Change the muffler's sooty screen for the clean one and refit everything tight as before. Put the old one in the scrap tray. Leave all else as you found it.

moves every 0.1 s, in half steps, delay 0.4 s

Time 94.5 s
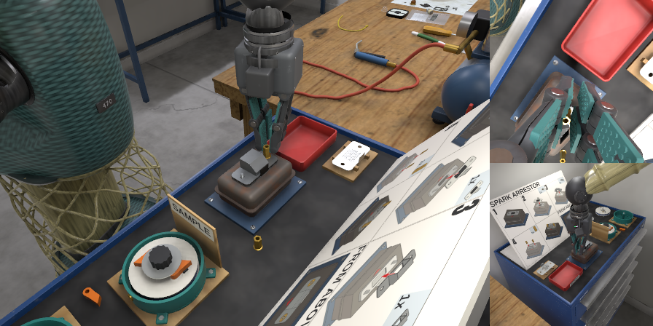C542 R503589366500600500588500453019e395479373

R505498482500596500486e533500579
R501498498500518500500e506500516
R498498511498434499500
R493498517498394499500e465502417
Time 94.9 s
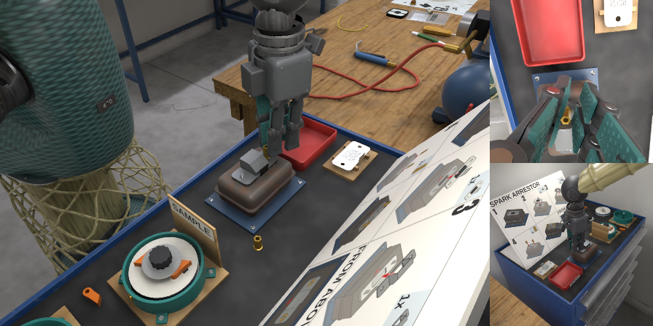C542 R505589364500600500534500406014e400477388

R490498518500386500500e459506401
R487498515500384500500e459512397
R485498511502394501500e465518403
R489498505502434501500
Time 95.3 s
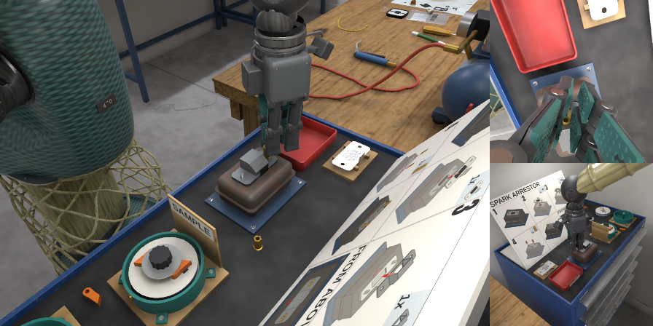C542 R505589364500600499538500407009e402477393

R497498501503484499510
R508498496502542501505
R514498490502588501500e528486573
R517500490500610500500e535486587
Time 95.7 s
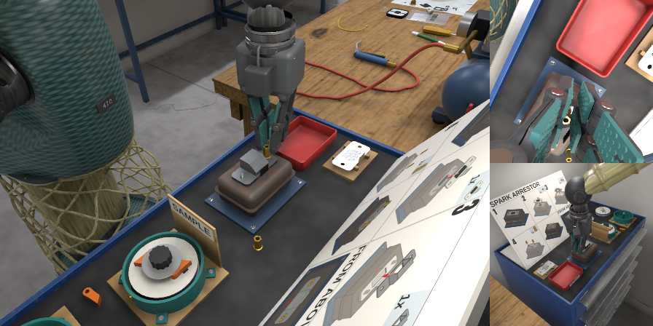C542 R502589367500600499592499462009e394479373

R512500486500612500500e537490591
R508498481500612500500e538496594
R504498483500596500486e531500579
R501500498500518500500e504500515
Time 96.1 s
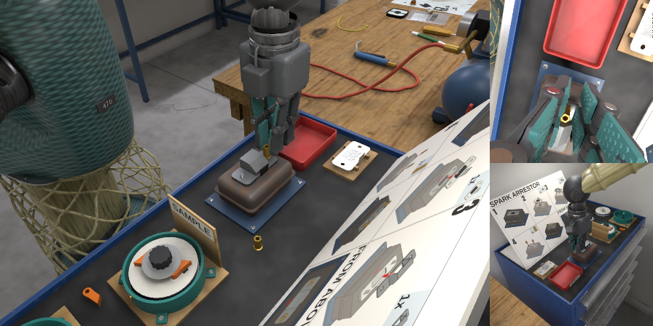C542 R504589366500600500570500429014e396478378

R498500511498434499500
R493500517498394499500e465500417
R488500518500384500500e460506402
R485500514500384500500e460514400
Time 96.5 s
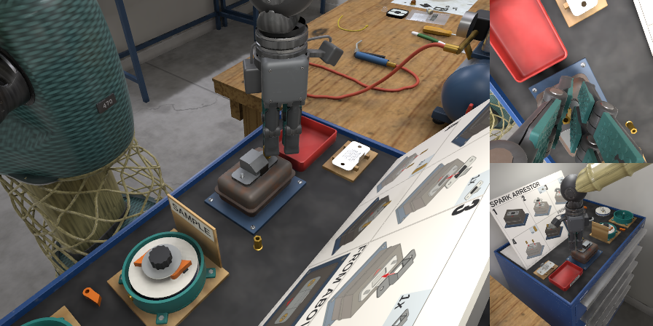C542 R506589363500600500511500401009e404477396

R485500511502394501500e465520403
R489500505502434501500
hold
hold
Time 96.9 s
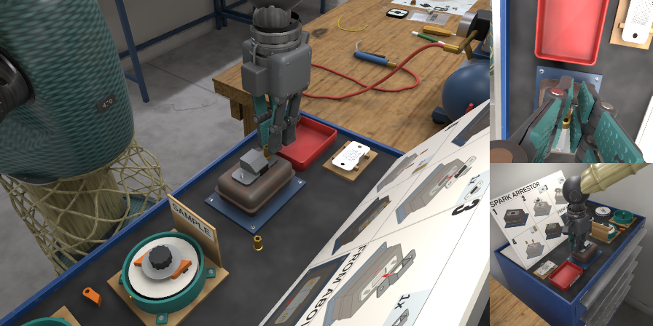C542 R504589366500600499574499432009e398477383

hold
R506500495502546501510
R514500490502594501505e531486575
R518500491500612500500e535486590
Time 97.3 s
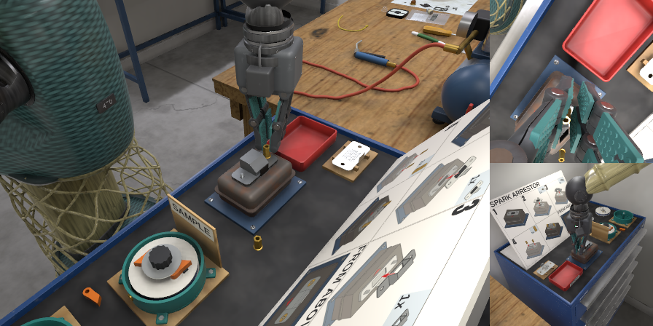C542 R502589367500600499594499466009e393479370

R515500486500612500500e536490593
R509498480500612500500e536494593
R504498483500598500486e531498579
R500498500498518499500e503498517
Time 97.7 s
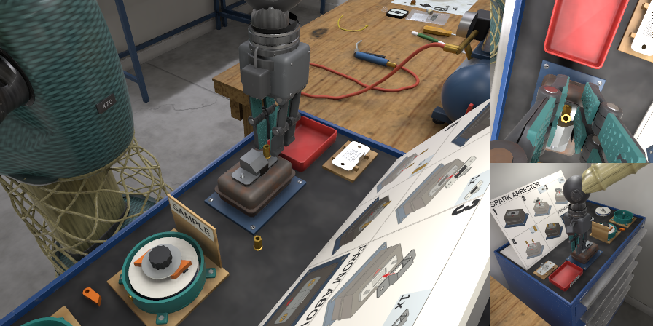C542 R504589366500600500570500429014e396478378

R498498511498434499500
R493498517500394500500e465502417
R488500518500384500500e460506402
R484500516500384500500e458512398
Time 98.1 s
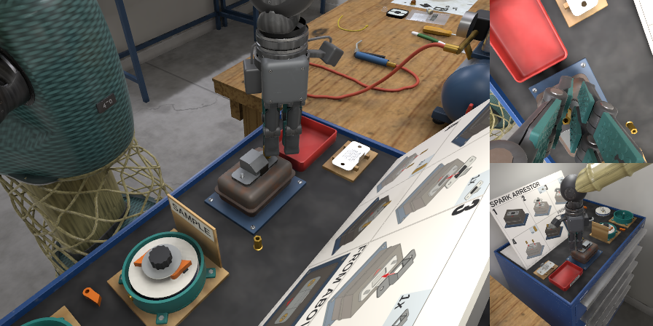C542 R506589363499600500505500400009e404477397

R483500510502394501500e465518403
R489498505502436501500
R497498501503486499510
R506500495502544501505
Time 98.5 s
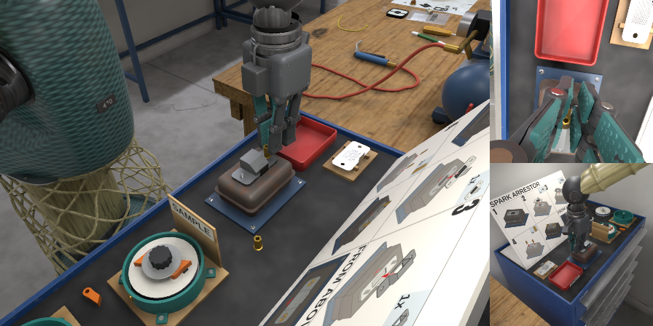C542 R503589367500600498580499441009e396478378

R514500490502590501500e529488571
R517498490500608500500e535488587
R513498487500612500500e537490591
R510498482500612500500e539494592
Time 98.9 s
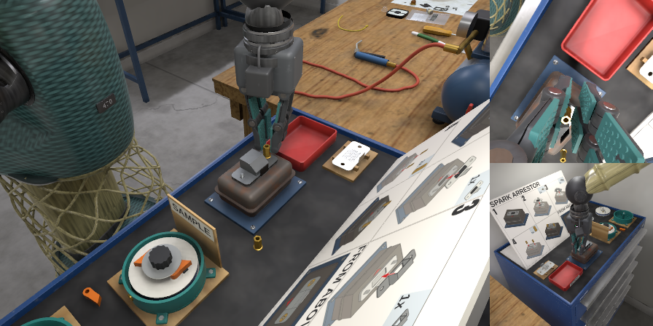C542 R502589367501600500592499460019e393479371

R504500483500596500486e532500578
R501500498500518500500e506500516
R497500512498434499500
R493500517498394499500e465502417
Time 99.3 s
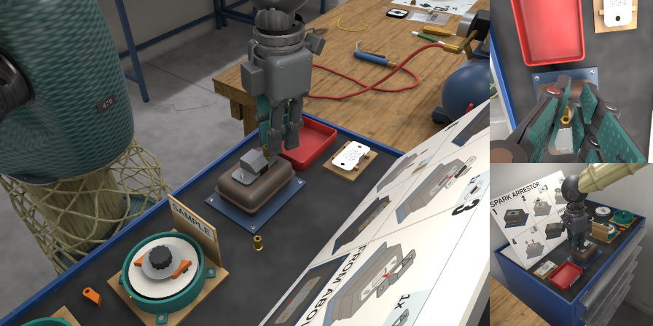C542 R505589364500600500534500406014e400477388

R489500516500386500500e459508401
R485500514502386501500e461514398
R483500510502394501500e465518403
R489500505502432501500
